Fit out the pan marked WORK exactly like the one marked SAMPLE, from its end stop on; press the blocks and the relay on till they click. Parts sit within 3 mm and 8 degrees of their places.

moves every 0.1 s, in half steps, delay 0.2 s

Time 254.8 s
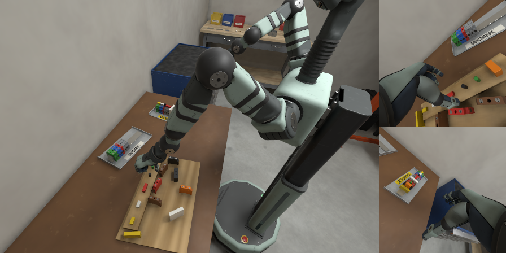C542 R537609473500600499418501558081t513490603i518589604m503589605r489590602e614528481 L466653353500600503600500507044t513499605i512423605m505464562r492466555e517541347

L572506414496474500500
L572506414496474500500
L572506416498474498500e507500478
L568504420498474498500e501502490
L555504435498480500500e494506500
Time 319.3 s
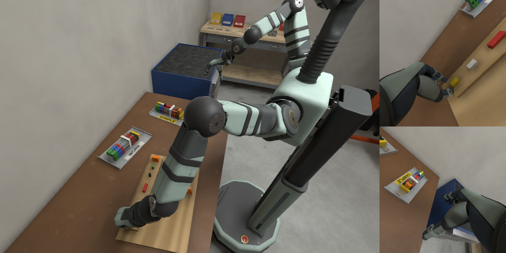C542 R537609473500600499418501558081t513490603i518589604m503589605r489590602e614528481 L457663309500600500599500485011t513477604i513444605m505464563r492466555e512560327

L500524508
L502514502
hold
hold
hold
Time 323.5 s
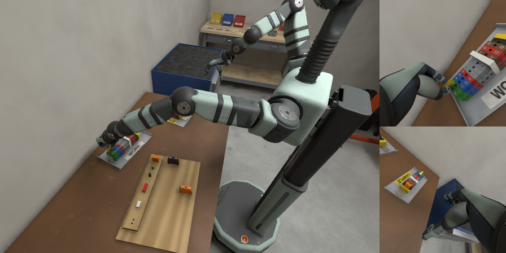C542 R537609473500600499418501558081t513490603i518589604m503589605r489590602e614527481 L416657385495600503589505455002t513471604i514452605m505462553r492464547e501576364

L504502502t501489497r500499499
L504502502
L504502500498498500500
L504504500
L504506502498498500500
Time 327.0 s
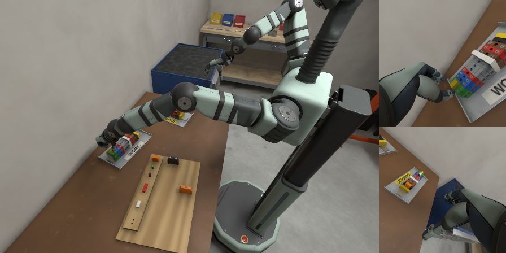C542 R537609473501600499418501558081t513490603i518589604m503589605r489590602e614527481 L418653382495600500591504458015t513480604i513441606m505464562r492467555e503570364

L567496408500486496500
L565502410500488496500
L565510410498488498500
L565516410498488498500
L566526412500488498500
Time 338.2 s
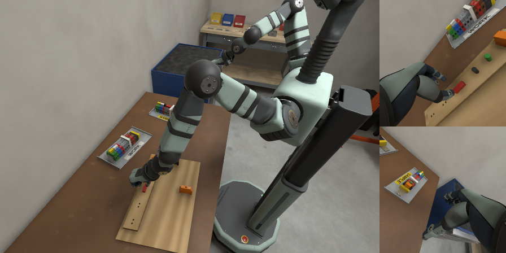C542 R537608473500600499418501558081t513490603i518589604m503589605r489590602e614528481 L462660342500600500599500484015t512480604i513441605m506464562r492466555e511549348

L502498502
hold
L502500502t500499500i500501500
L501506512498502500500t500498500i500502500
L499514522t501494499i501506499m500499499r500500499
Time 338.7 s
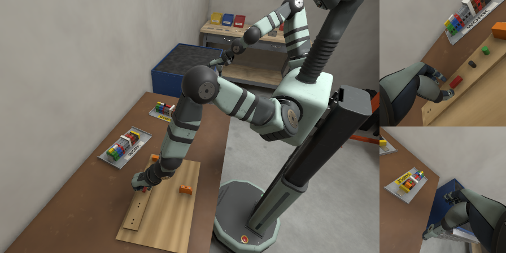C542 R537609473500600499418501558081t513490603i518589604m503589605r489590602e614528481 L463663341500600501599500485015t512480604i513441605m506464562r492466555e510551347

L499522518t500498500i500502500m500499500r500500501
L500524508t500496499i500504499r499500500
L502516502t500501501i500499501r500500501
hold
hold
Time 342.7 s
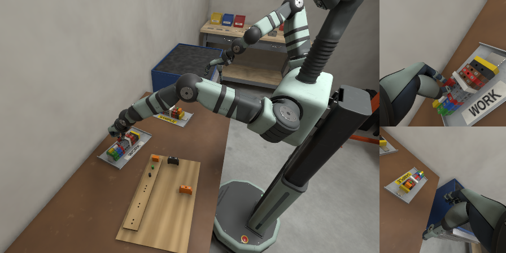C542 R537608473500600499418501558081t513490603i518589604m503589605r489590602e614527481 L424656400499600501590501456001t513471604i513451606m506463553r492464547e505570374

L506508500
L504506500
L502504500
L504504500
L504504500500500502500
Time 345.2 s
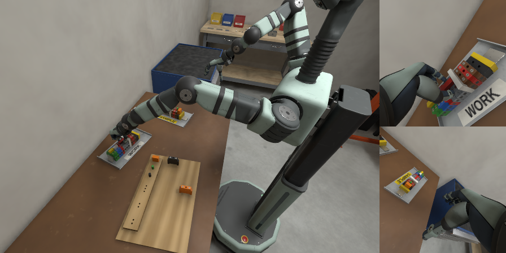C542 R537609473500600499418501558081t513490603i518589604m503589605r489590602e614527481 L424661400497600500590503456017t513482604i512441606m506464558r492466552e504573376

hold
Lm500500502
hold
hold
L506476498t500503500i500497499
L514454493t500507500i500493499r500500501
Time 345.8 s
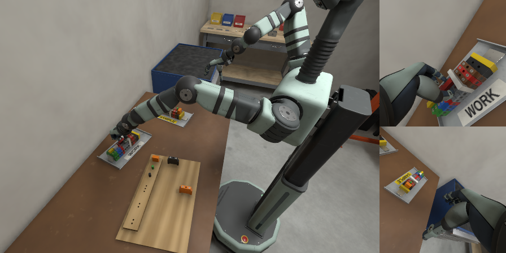C542 R537609473500600499418501558081t513490603i518589604m503589605r489590602e614527481 L425661401497600500590503456016t513480604i513441606m505464562r492467555e504572376

L541450480500494498500t500508500i500492500
L570458462500486498500
L590472453500482498500
L597490449500482498500
L597508447500484498500
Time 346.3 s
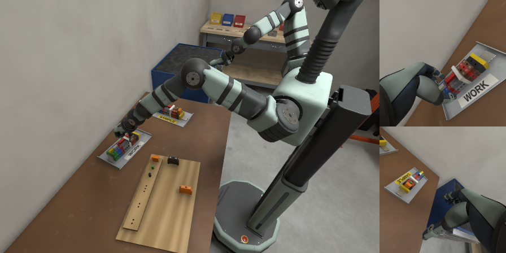C542 R537609473501600499418501558081t513490603i518589604m503589605r489590602e614527481 L432652396497600500592502460027t513488604i513433605m505463563r492467556e509558375

L593520449500484498500
L592528451500484496500
L588534453500484496500
L572530462500488498500
L553522473500490498500
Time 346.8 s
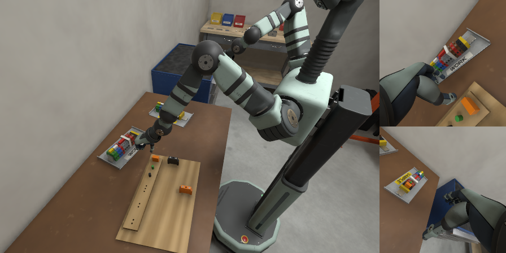C542 R537609473500600499418501558081t513490603i518589604m503589605r489590602e614528481 L460655381499600500597501477028t513489604i513433605m505463563r492467556e515545373

L527510485
L510502495
hold
hold
L501508512500496500500t500498500i500501500
L499516520500492502500t500493500i500506500m500500499r500500499
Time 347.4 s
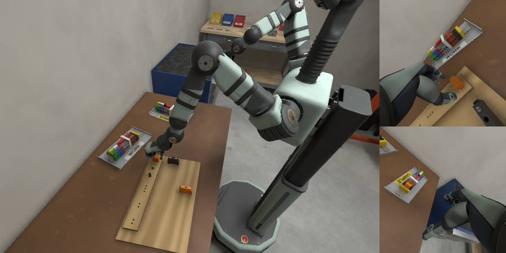C542 R537609473500600499418501558081t513490603i518589604m503589605r489590602e614528481 L469659377500600500598500483028t513489604i513433605m505463563r492467556e515545372

L501522516500494502500t500498500i500501500m500500499
L502524508t500497500i500503500
L502516502t500502500i500499500m500500501
Lm500500501r500500501
hold
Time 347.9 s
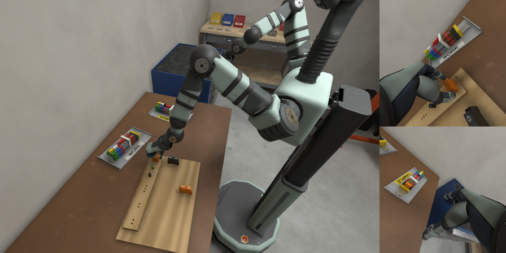C542 R537609473500600499418501558081t513490603i518589604m503589605r489590602e614528481 L469664380500600500599500486023t513485604i513436605m505463562r492467555e514550376

hold
Lt500498500i500502500
Lt500495500i500505500
Li500505500
Lt500496500i500505500
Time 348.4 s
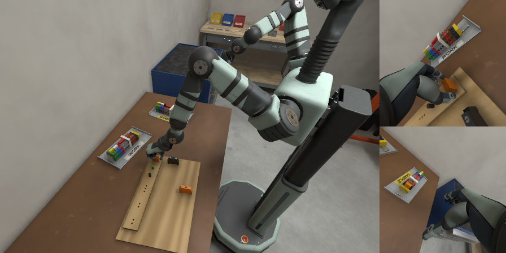C542 R537609473500600499418501558081t513490603i518589604m503589605r489590602e614527481 L469665380500600500599500486023t513486604i513436605m505464563r492467556e513550376

Lt500496500i500505500
Li500506500
Lt500498500i500503499
Lt500492498i501509497m500500498r500499498
L502496500t501486497i502514496m500500497r500500497
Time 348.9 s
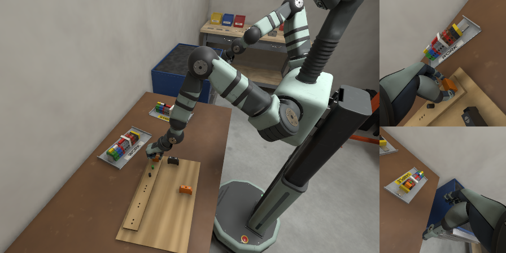C542 R537609473500600499418501558081t513490603i518589604m503589605r489590602e614528481 L469665380500600500599500486016t513481605i513442606m505464563r492467556e513550376

L502478500t501484496i502515496
L498458504t501484496i502515496m500500497r500500498
L479448525500506500500m500500497r500500498
L458446548500512500500r500500498
L443450563500516500500m500500497r500500498
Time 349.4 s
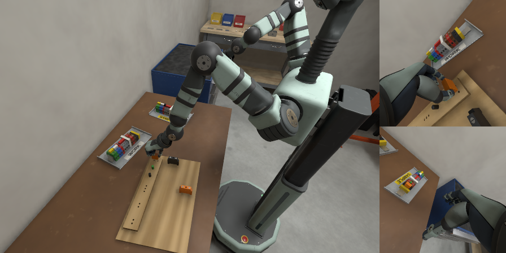C542 R537609473500600499418501558081t513490603i518589604m503589605r489590602e614528481 L468659381500600500599500486015t512480604i513443605m505463559r492466553e515547376

L438456569500518500500
L434466572500518500500t502484496m500500498r500500498
L434476574500518500500m500500498r500500498
L434488576500520500500
L434500574500520500500
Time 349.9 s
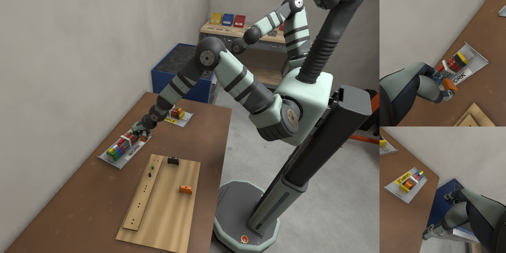C542 R537609473500600499418501558081t513490603i518589604m503589605r489590602e614528481 L451648398500600500596500471015t513480604i513443605m505463555r492466550e518545379

L438514569500518500500m500499499r500499499
L445526559500516502500
L466536538502510502500
L487538517
L498522504r500499499
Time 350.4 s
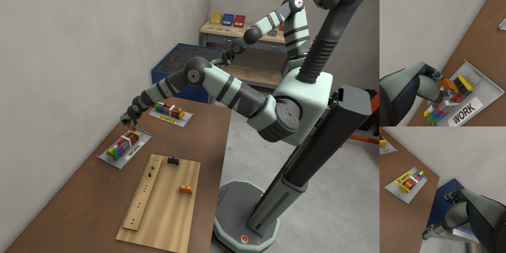C542 R537609473500600499418501558081t513490603i518589604m503589605r489590602e614527481 L434652417501600499589499455015t513480604i513443605m505462553r492465548e511561384

hold
hold
hold
L502500500
L502504500
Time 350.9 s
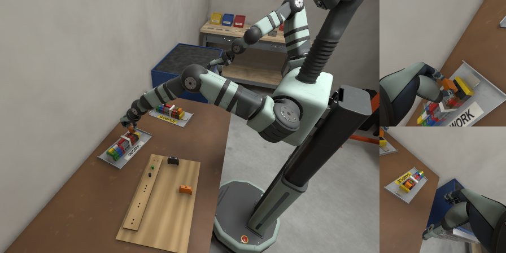C542 R537608473500600499418501558081t513490603i518589604m503589605r489590602e614527481 L433656418500600500589500455015t513480604i513443605m505462553r492464547e509567384

L504506500
L504508500
L504508500
L504506500
L502504498
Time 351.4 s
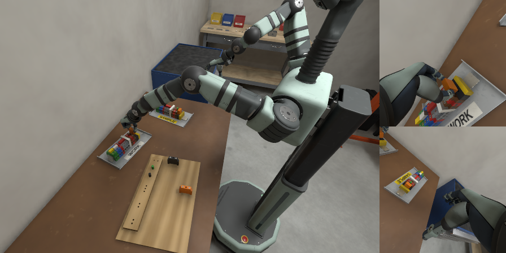C542 R537609473500600499418501558081t513490603i518589604m503589605r489590602e614527481 L433658418500600500589500455015t513480604i513443605m505462553r492464547e508568384

L502504498
L504502500
L504502500498500502500
L504502500
L504504500498498502500
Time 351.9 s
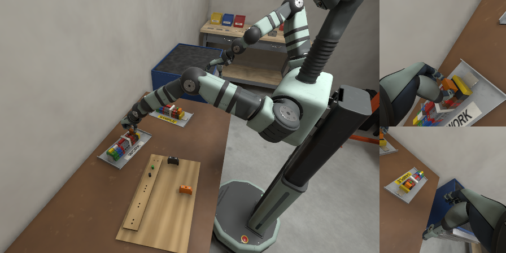C542 R537609473500600499418501558081t513490603i518589604m503589605r489590602e614527481 L433659418500600500589500455015t513480604i513443605m505462553r492464547e508569385

L504504500498498502500
L504504500498498502500
L504506500498498502500
L504508500498498502500
L504510500498500502500
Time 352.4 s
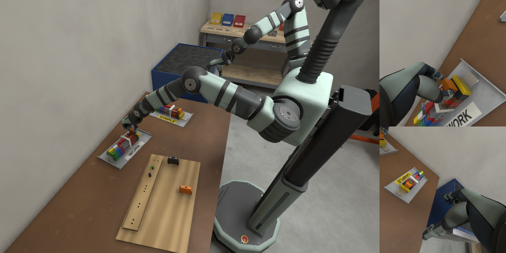C542 R537609473500600499418501558081t513490603i518589604m503589605r489590602e614527481 L433660418498600499590501456015t513480604i513443605m505462553r492464547e509569386

L504514498
L504516498
hold
L504514498
hold
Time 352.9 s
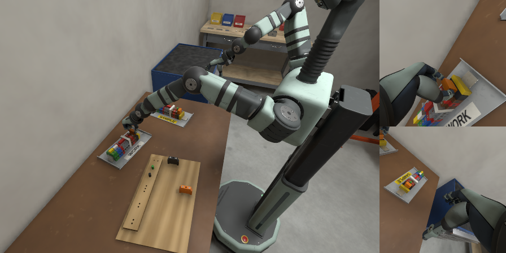C542 R538608473500600499418501558081t513490603i518589604m503589605r489590602e614528481 L433661418496600497590503456015t513480604i513443605m505462553r492464547e509570387

hold
L504510496
L504512496
L504512498
hold
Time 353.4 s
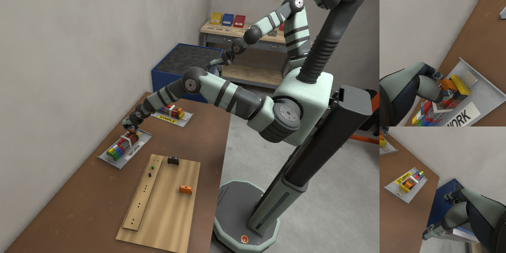C542 R538609473500600499418501558081t513490603i518589604m503589605r489590602e614528481 L433661418496600497590503456015t513480604i513443605m505462553r492464547e509570387

hold
L504504498t501492498i501508498
L504500498t501500500i500500501
L504500498t500501500i500499500
Lt500501500
Lt500501500i500500499
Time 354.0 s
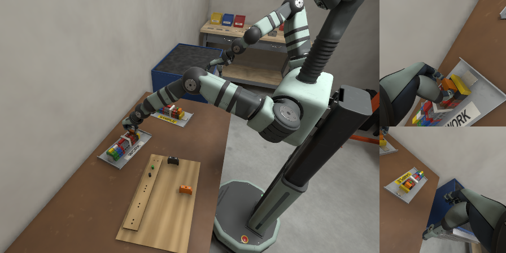C542 R537609473500600499418501558081t513490603i518589604m503589605r489590602e614528481 L433661418496600497590502456016t513481604i513442605m505462553r492464547e509570387

Lt500501500i500499500
Lt500505500i500496500
Lt500507500i500491500m500501504r500501504
Lm500500505r500502505
Li500496500m500500505r500501506
L502494500m500500505r500501505
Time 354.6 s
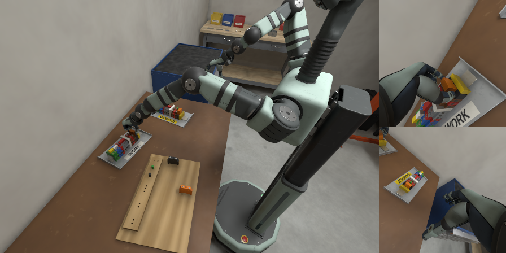C542 R537609473500600499418501558081t513490603i518589604m503589605r489590602e614527481 L433662418497600497590502456024t513485604i512436605m505463554r492465548e509570387

L502474500m500501504
L506454496500498500500
L519442473500496500500
L531442444500492500500m500500501
L542458422502490500500
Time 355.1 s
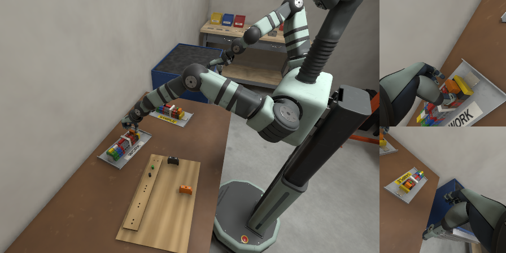C542 R537609473500600499418501558081t513490603i518589604m503589605r489590602e614527481 L433658418496600497590502456028t513489604i512432605m505464561r492467555e510566387

L549478407502488498500e516446469
L551494403502488498500
L551502403500488498500
L551510403500488498500
L551516403500488498500
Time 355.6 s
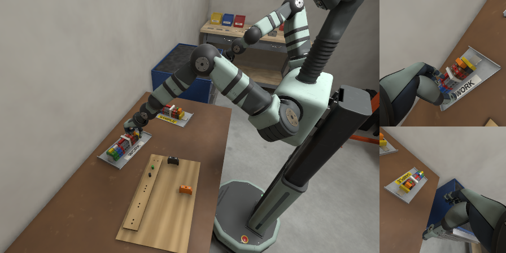C542 R537608473500600499418501558081t513490603i518589604m503589605r489590602e614528481 L444648397497600498594502465028t513489604i512432605m505464562r492467555e515549378

L551524407502488498500
L549532407502488498500
L549538409500488498500
L546538416500488498500
L539530432500490498500
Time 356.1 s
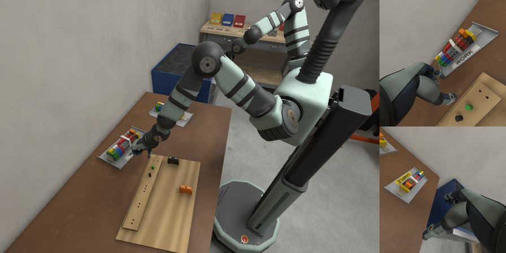C542 R537609473500600499418501558081t513490603i518589604m503589605r489590602e614528481 L458654371499600499597501476028t513489604i512432605m505464562r492467555e514545366

L530520452500494500500
L517510475500496500500
hold
L502498500
L502498500
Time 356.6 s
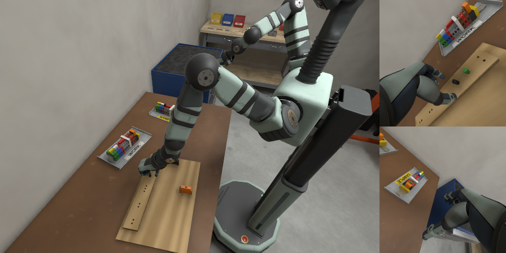C542 R537608473500600499418501558081t513490603i518589604m503589605r489590602e614528481 L466661356500600500599500484028t513489604i512432605m505464562r492467555e512548356

Lt500498500i500502500
Lt500495500i500505500
Lt500492500i500508500
Lt500490500i500510500
Lt500497500i500504500
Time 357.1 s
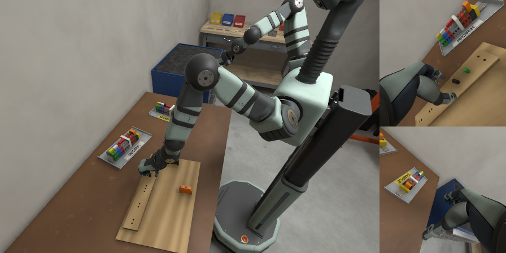C542 R537609473500600499418501558081t513490603i518589604m503589605r489590602e614528481 L466661355500600500599500484026t513487604i512434605m505464562r492467555e512548356

Lt500502500
Lt500500501i500503500
Lt500497500
Lt500495500
Lt501494499i501506499
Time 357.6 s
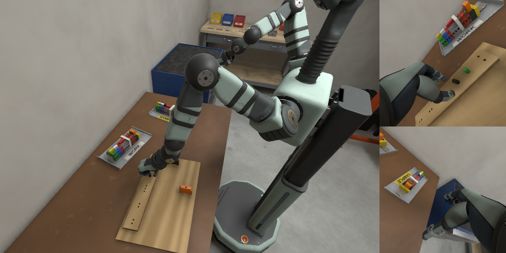C542 R537609473500600499418501558081t513490603i518589604m503589605r489590602e614528481 L466661356500600500599500484016t513481605i513442606m505464562r492467555e512548356

L502500502t500498500i500501500
L499506512i500499500
L495514522
L495522518500502500500
L498524508
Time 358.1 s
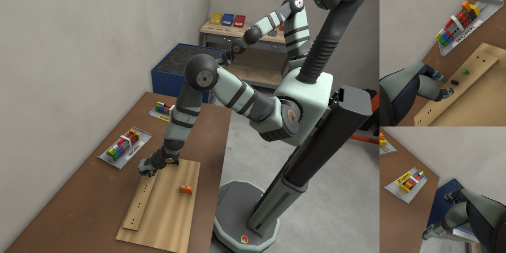C542 R537609473500600499418501558081t513490603i518589604m503589605r489590602e614528481 L466662356500600500599500484010t513477604i513446605m505464562r492467555e511549357

L502514502
hold
hold
L504498500
Lt500498500i500502500
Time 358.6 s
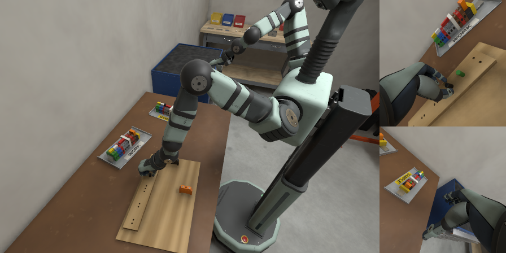C542 R537609473500600499418501558081t513490603i518589604m503589605r489590602e614528481 L465667359500600500599500483010t513477605i513444605m505464562r492467555e509553358

Lt500495500i500505500
Lt500495500i500505500
Lt500495500i501505500
Lt500495500i501505500
Lt500495500i501505500
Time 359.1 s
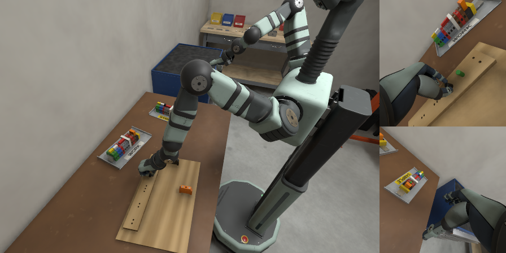C542 R537609473500600499418501558081t513490603i518589604m503589605r489590602e614528481 L465667359500600500599500483004t513473605i513449605m505464562r492467555e509553358

Lt500497499i500504499
Lt501493497i501507497m500500497r500500498
hold
Lt500490497i501509497r500500497
L502494500m500500497
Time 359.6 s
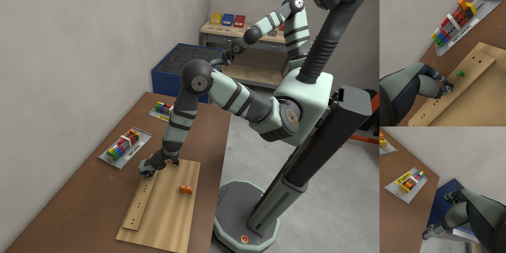C542 R537609473500600499418501558081t513490603i518589604m503589605r489590602e614528481 L465667359500600500599500483001t513471605i514451606m505464561r492466554e509553358

L502478502r500500498
L498458504
L479442519500504500500t501494498i501507498m500500497r500499498
L460434538500510502500t501495499m500500498
L445434551500512502500m500500499
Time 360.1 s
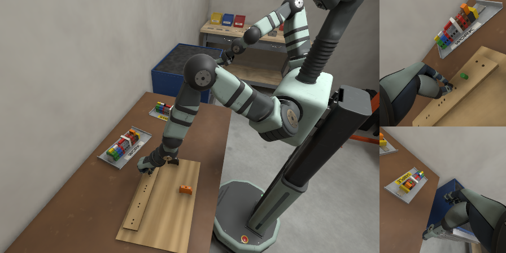C542 R537609473500600499418501558081t513490603i518589604m503589605r489590602e614528481 L464663359500600500599500483000t512470604i513451606m505463558r492466551e511549359

L437440557502512500500t501494499m500500501
L433446560502514502500i501506498r500500501
L431454560500514502500
L429468562500516502500
L425482566500516502500
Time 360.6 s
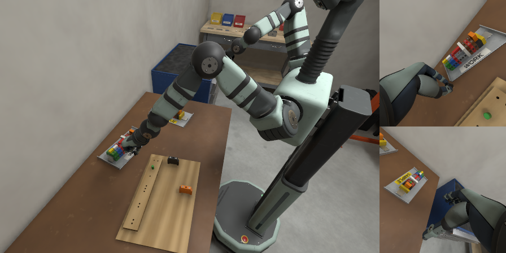C542 R537609473500600499418501558081t513490603i518589604m503589605r489590602e614528481 L447645374499600501596501471001t513471605i513451606m506463557r492466550e515543364

L425496566500516502500
L427508564502516504500
L441530551502514504500
L458546538500510502500
L477550521t501492498
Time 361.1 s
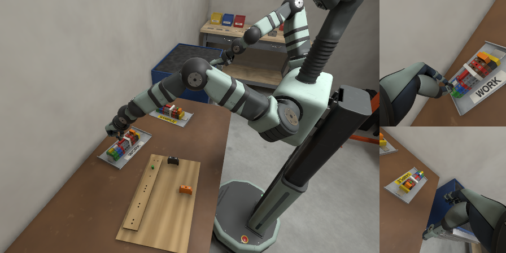C542 R537609473500600499418501558081t513490603i518589604m503589605r489590602e614528481 L426644391498600501591503458001t513471605i513451606m506463557r492466551e509555369

L494544508t501493498
L502524502
L504506500
Lt501494498
hold
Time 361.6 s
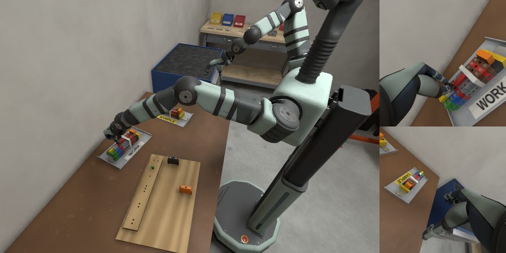C542 R537609473500600499418501558081t513490603i518589604m503589605r489590602e614528481 L422655395498600501589503455001t513471605i513451606m506463557r492466551e504570370

hold
L504502500
L504506500
L504506500
L504502500
